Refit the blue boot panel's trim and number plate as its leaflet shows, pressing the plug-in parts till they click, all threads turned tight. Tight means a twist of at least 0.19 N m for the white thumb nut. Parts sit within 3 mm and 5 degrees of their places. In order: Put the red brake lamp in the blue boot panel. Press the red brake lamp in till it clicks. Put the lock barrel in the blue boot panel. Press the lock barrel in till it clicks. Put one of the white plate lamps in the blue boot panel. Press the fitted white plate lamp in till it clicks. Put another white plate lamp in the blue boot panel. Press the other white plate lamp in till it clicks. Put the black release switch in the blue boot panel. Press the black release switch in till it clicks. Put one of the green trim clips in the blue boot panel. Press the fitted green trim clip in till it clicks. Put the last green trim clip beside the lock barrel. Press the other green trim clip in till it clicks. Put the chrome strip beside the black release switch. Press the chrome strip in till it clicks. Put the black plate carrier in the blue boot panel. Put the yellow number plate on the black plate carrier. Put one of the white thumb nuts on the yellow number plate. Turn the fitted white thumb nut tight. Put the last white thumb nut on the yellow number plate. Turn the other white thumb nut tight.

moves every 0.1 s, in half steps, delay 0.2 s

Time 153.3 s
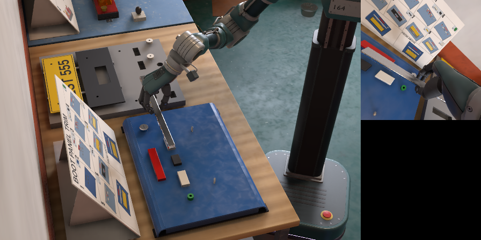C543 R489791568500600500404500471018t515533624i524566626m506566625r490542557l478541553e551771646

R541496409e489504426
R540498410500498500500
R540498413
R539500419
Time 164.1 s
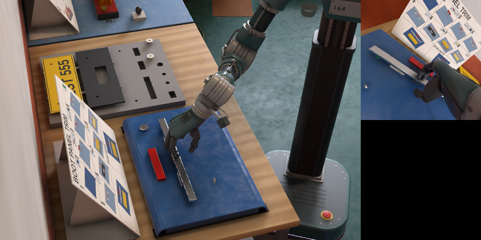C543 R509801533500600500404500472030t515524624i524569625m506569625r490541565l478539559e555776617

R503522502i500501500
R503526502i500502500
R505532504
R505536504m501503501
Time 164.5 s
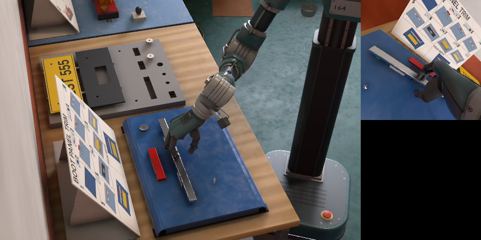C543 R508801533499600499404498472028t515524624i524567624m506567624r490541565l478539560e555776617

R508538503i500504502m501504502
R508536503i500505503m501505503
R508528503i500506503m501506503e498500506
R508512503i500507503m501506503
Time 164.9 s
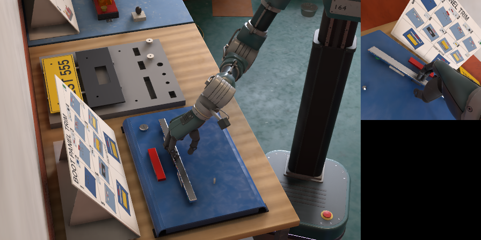C543 R508801533497600497404497472027t515524624i523566624m506566624r490541565l478539560e556776618

R505496504i501507502m501506503
R503478502i501507502m501505503
R502468501m500504502
R504464501i500499499m499499499
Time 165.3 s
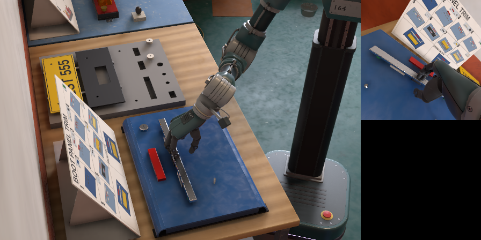C543 R509800533500600500404500472033t515524624i524573627m507572627r490541565l478539560e554776617

R505476504i500496498m499497498
R503488502
R502496501m500498499
Ri500499500
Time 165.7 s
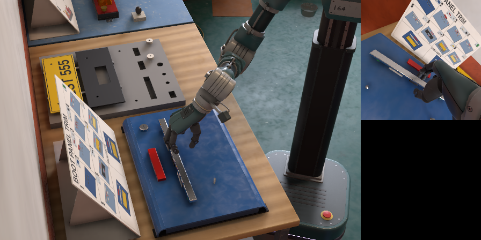C543 R509795533500600500404500472032t515524624i524571625m506571626r490541565l478539560e554775616

hold
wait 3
R500486507t500494500i500507500m500507500
R495474514
R487468532
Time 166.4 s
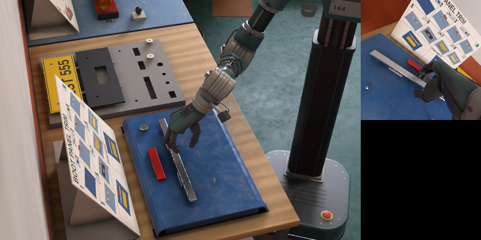C543 R509795533501600500404501472031t515524624i524569625m506570625r490541565l478539560e553775616

R477476552t500498500
R468484575
R460494590
R456498599e488490588
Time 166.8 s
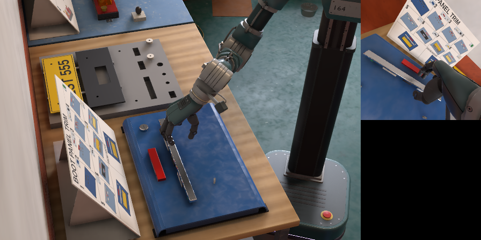C543 R505790540500600500404500472043t515518624i524576625m506576625r490541565l478539560e551774623

R455498600
R453498602501500498500
R453500602
R453498602
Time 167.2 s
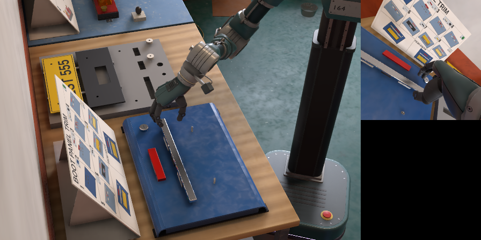C543 R497789557501600500404500472044t515518624i524576625m506576625r490541565l478539560e550773636

R455498603501502498500
R456498602
R455500600
R455500600501500498500
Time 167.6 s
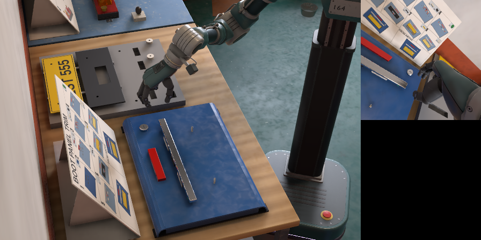C543 R487789580502600500404502472044t515518624i524576625m506576625r490541565l478539560e552769654

R455500603
R453500602
R453500599
R445498593501500498500
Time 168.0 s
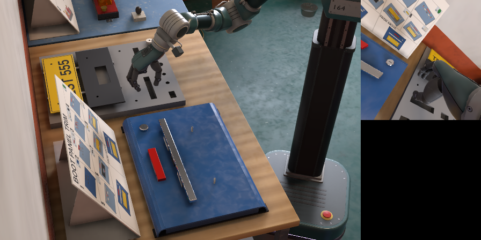C543 R477789601504600501404504472044t515518624i524576625m506576625r490541565l478539560e555766665

R437500588e482470529
R425500579
R423502573
R424512564
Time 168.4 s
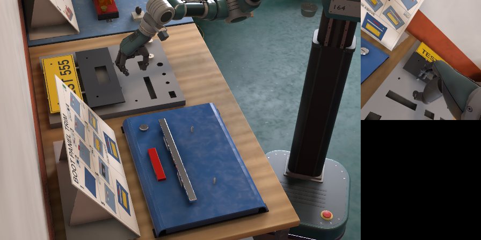C543 R467789617505600501404505472044t515518624i524576625m506576625r490541565l478539560e554762670

R433526552
R451540536
R472546522
R491542509
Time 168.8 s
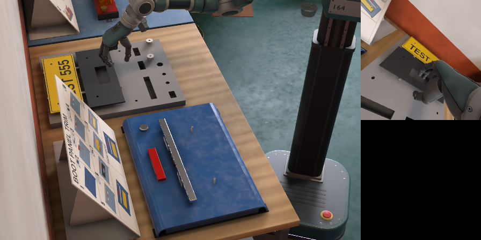C543 R450793632505600501404505472044t515518624i524576625m506576625r490541566l478539560e547757670

R499530502
R501516498
hold
hold
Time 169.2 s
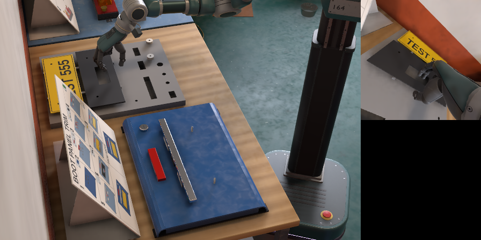C543 R448800634505600501404505472044t515518624i524576625m506576625r490541566l478539560e547758669

hold
hold
hold
R502498497
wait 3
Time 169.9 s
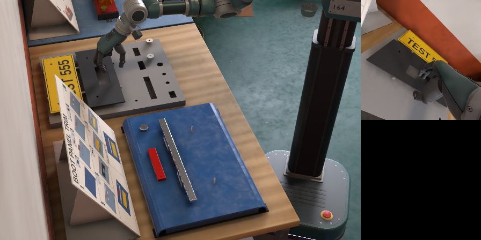C543 R448801634505600501404505472044t515518624i524576625m506576625r490541566l478539560e547758669

R503500500
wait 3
R500506500
R498516499
R498524499
R498526499
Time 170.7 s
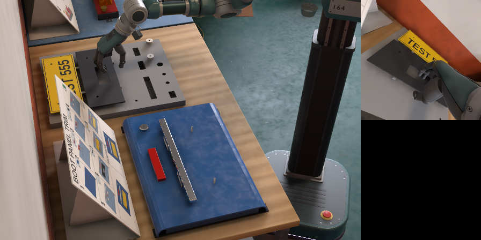C543 R448802634505600501404505472044t515518624i524576625m506576625r490541566l478539560e547758668

R503524500
R503518500
R503510500
hold
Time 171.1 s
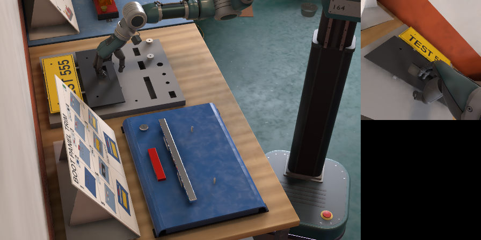C543 R447806634505600501404505472044t515518624i524576625m506576625r490541566l478539560e547759667

hold
hold
Rt500505500i500495500m500495500
hold
Ri500495500m500495500
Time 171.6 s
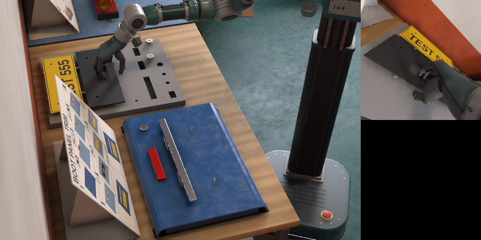C543 R447808634505600501404505472042t515519624i524575625m506575625r490541566l478539560e547760667

Rt500504500i500495500m500495500
Ri500496500m500495500
Rt500503500i500495500m500495500
Rt500503500i500495500m500495500
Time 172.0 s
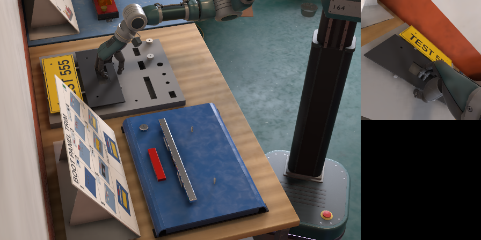C543 R447808634505600501404505472029t515524624i524568625m506568625r490541566l478539560e547760667

Rt500504500i500495500m500495500
Rt500502500i499499500m500499500
Rt500508498i499497499m500497498r500500499l501500499
Rt501515496i499495498m500494497r500500497l501500497
Rt501516496i499494498
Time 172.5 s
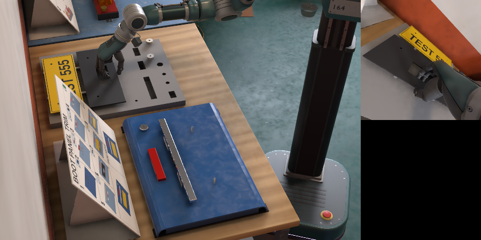C543 R447808634505600501404505472025t515525624i524565626m506565626r490541565l478539559e547760667

Rt501516496i499492498m499492497r500500497l501500497
Rr500500497l501501498
Rl501501498
Rm500492497r500500497l500500498
hold
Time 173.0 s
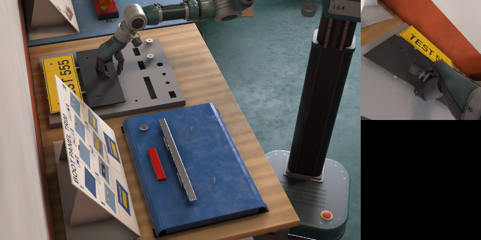C543 R447808634505600501404505472023t515527624i524565625m506565625r490540561l479539556e547760667

Rr500501497l500500498
R501494498
R501490498
R503488500r500501498l500501499
R503486500
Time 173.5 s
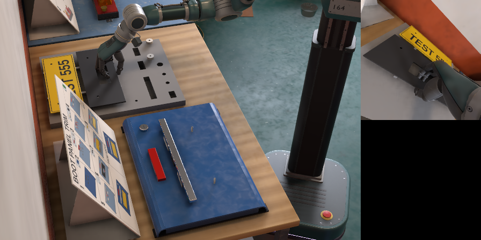C543 R447808634505600501404505472023t515527624i524565625m506565625r490541558l479540553e547760667

R503480500
R501472498r499501499l500501499
R504462498
R506454495
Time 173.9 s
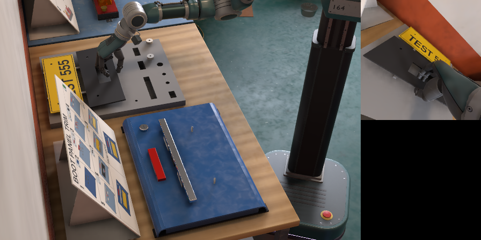C543 R447805634505600502404505472023t515527624i524565625m506565625r490542556l478541552e547759668

R517448487
R527448480
R545458468
R558470458
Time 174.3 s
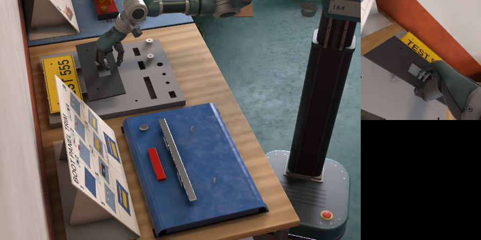C543 R449796632505600502404505472023t515527624i524565625m506565625r489543556l478542551e547758670

R569484449
R574492442
R576498439
R574500435
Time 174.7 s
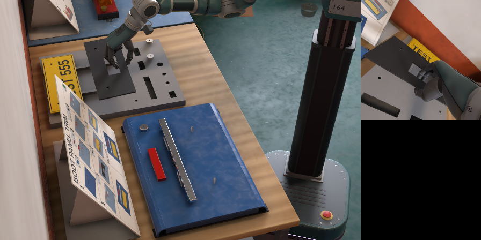C543 R461791624504600502404505472023t515527624i524565625m506565625r489543556l478542551e553761671

R572498434
R571498433e518518488
R571498433499500502500e515516486
R569498432
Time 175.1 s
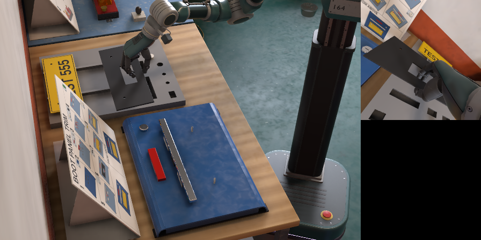C543 R475791611504600501404505472023t515527624i524565625m506565625r489543556l478542551e559766668

R569498429
R569498429499498502500
R568498430
R569500432499500502500
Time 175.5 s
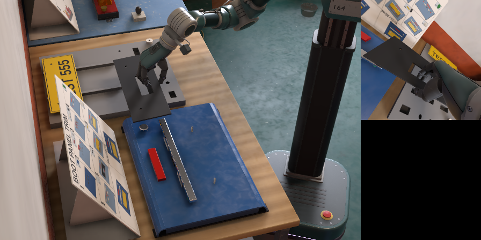C543 R487791599504600501404504472023t515527624i524565625m506565625r489543556l478542551e561769665

R568498430
R569498429499500502500
R569498429
R568498430
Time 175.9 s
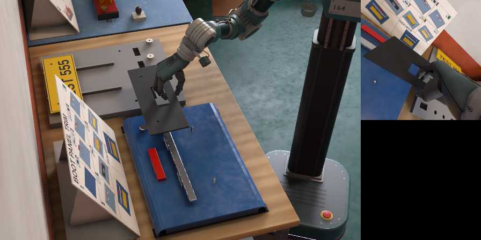C543 R502791583502600500404502472023t515527624i524565625m506565625r489543556l478542551e563774656

R568498430499500502500e502516450
R569498432
R569498432
R569498432
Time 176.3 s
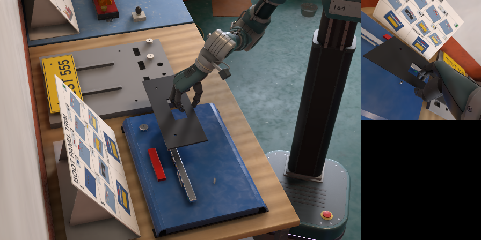C543 R515791568501600500404501472023t515527624i524565625m506565625r489543556l478542551e564778646

R566498432
R565498434499498502500
R561498440
R555500448
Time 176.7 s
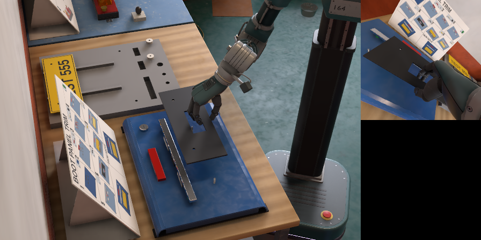C543 R527791556501600500404501472023t515527624i524565625m506565625r489543556l478542551e567780636

R546508457500500500500
R536518467
R524528480e507502493
R511530491
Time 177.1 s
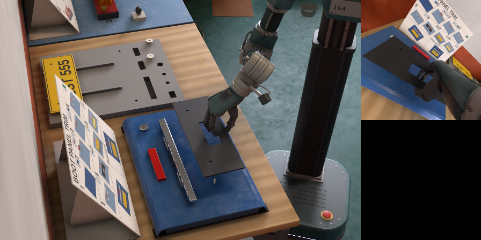C543 R537792545500600500404500471023t515527624i524565625m506565625r489543556l478542551e571782626

R506526499
R504518501
hold
hold
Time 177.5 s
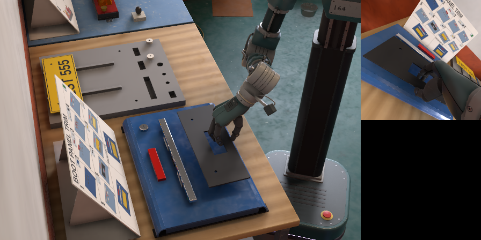C543 R540798542500600500404500472023t515527624i524565625m506565625r489543556l478542551e573783626

hold
hold
hold
R500498503
Rt503515496
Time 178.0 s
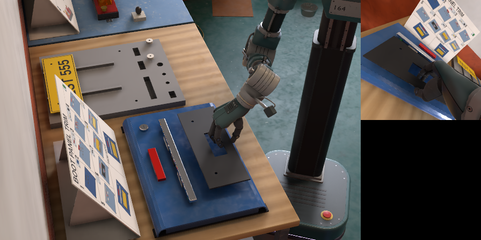C543 R541799542500600500404500471023t515527624i524565625m506565625r489543556l478542551e573783626

R500498503
hold
hold
hold
hold
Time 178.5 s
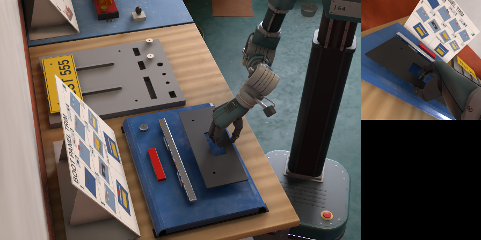C543 R540799542500600500404500471023t516527624i524565626m506565625r489543556l478542551e573783626

hold
Rt500515496
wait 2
R502504501499498502500
R501510498499496502500
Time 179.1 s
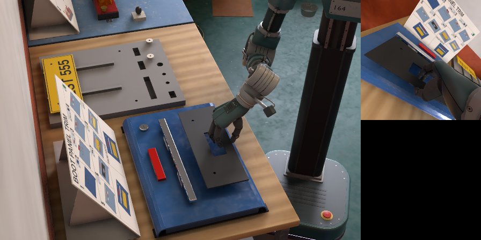C543 R540799542500600500404500471023t515527624i524565626m506565625r489543556l478542551e573783626

R501512498
R501510498499498502500
hold
hold
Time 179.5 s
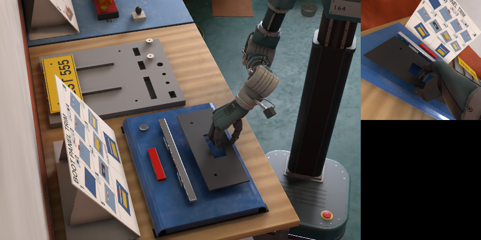C543 R540801542500600499405500470023t515527624i524565626m506565625r489543556l478542551e573783627

hold
hold
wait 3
R503498502500502500500
R503498502500504500500
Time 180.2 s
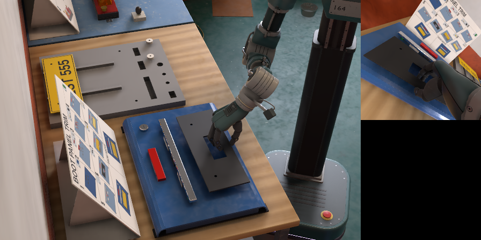C543 R540802542500600499405499469023t515527624i524565626m506565625r489543556l478542551e573783628

R503498500
hold
hold
hold
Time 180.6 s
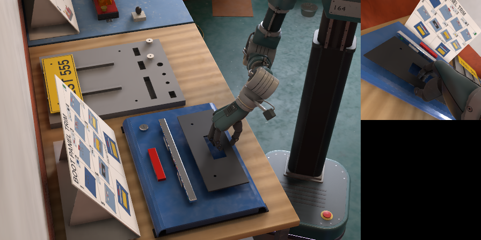C543 R540802542500600499404500471023t515527624i524565626m506565625r489543556l478542551e573783627

hold
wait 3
R502500501
R502502501500502500500
R502504501
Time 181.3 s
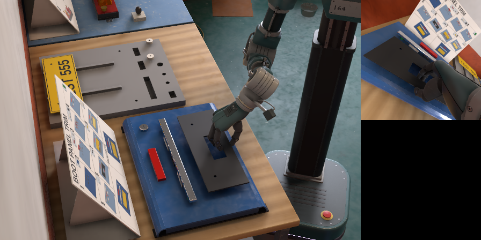C543 R540802542500600499404500471023t515527624i524565626m506565625r489543556l478542551e573783627

R503504502
R503504502
R502504501
R502504501
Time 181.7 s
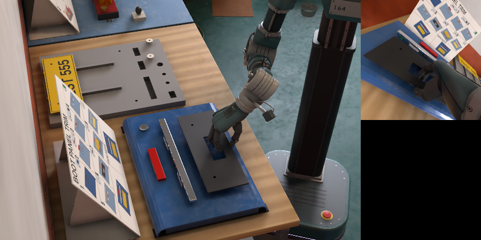C543 R540803542500600499404500472023t515527624i524565626m506565625r489543556l478542551e574783627

R502504501
R503504502
hold
hold
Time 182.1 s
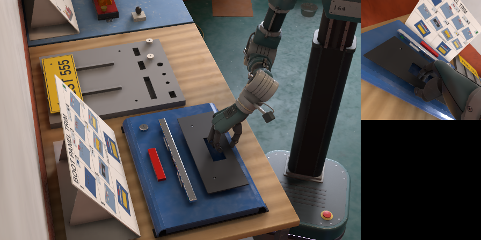C543 R540804542500600499404500472023t515527624i524565626m506565625r489543556l478542551e574783628

R502498501
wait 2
R502502501
R502508501
R502510501
R502508501
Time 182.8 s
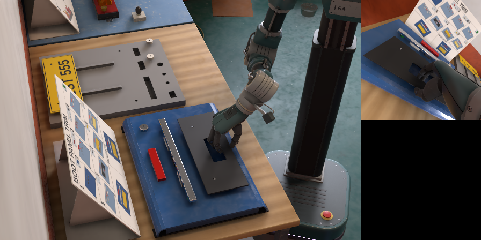C543 R540804542500600499404500472023t515527624i524565626m506565625r489543556l478542551e574783628

hold
hold
hold
R502500501t501507499i500496499m500496499
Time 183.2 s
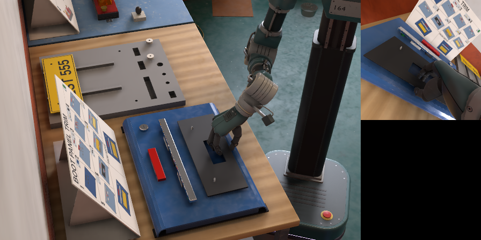C543 R540806542500600499404500472023t515527624i524565626m506565625r489543556l478542551e575783628

Rt500499500i500499500m500499500
Ri500501500m500501500
Rt500499500i500502500m500502500
Rt500499500i500503500m500503500
Rt500498500i500504500m500504500
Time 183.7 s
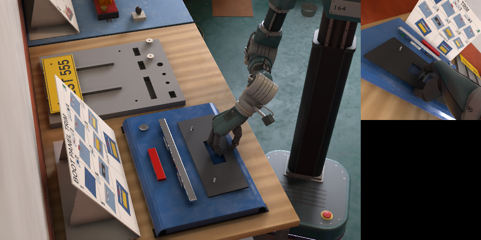C543 R540806542500600499404500472026t515525624i524566626m506566625r489543556l478542551e575783628

Rt500493500i500510500m500510500r500499504l500499503
Rt500495500i500511500m500511500
Rt500496500i499510500m500509500r500498507l501498506
Rm500506500r500499504l501499503
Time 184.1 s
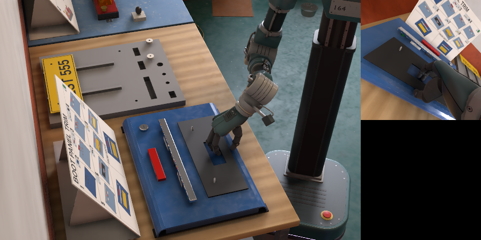C543 R540807542500600499404500472040t515519624i524575625m506575625r490542559l478541553e575783628

R503492502m500503500r500500504l500500503
R503482502i500500499m500501500r500500502l500500502
R502468501i501497500m500497500r500500502
R503458500i501496500m500496500r500500502l501500501
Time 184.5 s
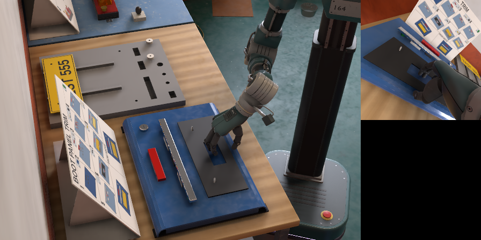C543 R540805542500600499404500472047t515518624i523580625m506580625r490541564l478540557e574783628

R502458501l501500501
R503466500i500498500m500498500
R502478501e487496493
hold
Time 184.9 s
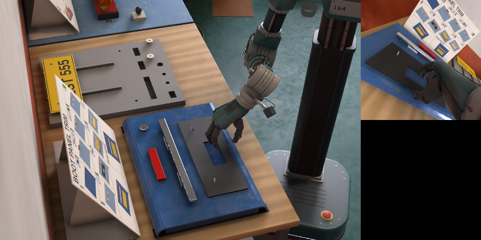C543 R540798542500600499404500472043t515518624i524576625m506576625r490541565l479540559e574783626

hold
hold
hold
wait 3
Rt500499500i500501500
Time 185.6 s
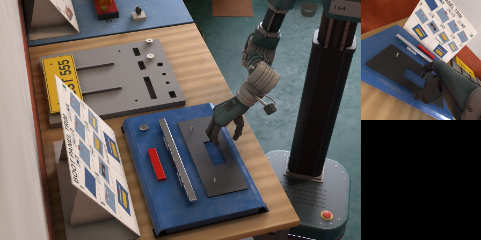C543 R540797542500600499404500472043t515518624i524575625m506575625r490541566l479540559e572782625

Rt500493501i500509502m500505501r500500503l500499501
Rt500482501i498516502m499515502r500501526l501496513
Rt500475499i498524499m498524501r498527551l499509538
Rt500478498i498521497m498524499r497553550l495542547
Rm499516498r497562526l491562529
Rr500536505l494551505
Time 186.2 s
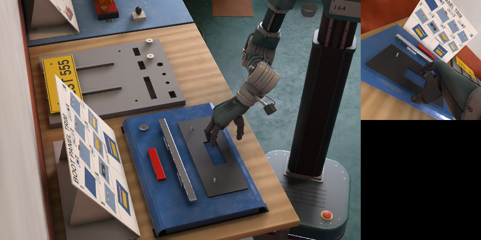C543 R540797542500600499404500472075t515501625i522593627m505590627r489543595l480536577e572782625

Rr501516498l499524494
Rr501507499l500511495
R500490503t500509501i499495501m500494500r500496499l501495502
R498476506i499489501m500488500r500489500
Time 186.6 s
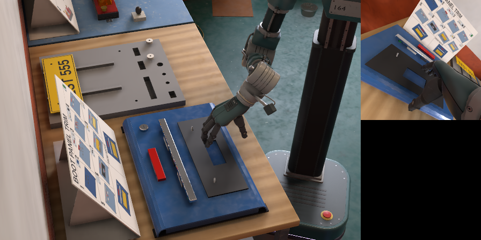C543 R540797542500600499404500472096t515488623i522606624m504606625r488603622l472599605e572782625

R488466516i500488501m500488500r500489500
R471466533t500505500i500495500m500495500r500495500
R451474554t500502500i500501500r500498500
R436486572t500510501i500496500m500498500
